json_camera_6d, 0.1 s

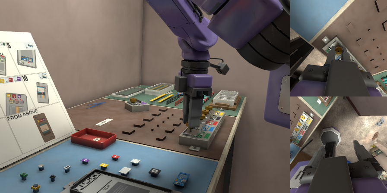R 482 -218 826, -4 98 21, 86 -8 50, 94. L 117 61 660, -3 98 22, -26 -22 94, 23. Base. Camera 252, 3 -98 -21
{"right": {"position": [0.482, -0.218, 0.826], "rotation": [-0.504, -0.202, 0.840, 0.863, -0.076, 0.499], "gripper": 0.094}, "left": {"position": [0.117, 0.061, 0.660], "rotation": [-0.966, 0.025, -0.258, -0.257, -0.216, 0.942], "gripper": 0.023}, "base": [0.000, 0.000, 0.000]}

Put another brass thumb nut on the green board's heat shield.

{"right": {"position": [0.482, -0.218, 0.826], "rotation": [-0.504, -0.201, 0.840, 0.863, -0.076, 0.499], "gripper": 0.094}, "left": {"position": [0.117, 0.067, 0.662], "rotation": [-0.966, 0.025, -0.259, -0.258, -0.217, 0.941], "gripper": 0.012}, "base": [0.000, 0.000, -0.001]}
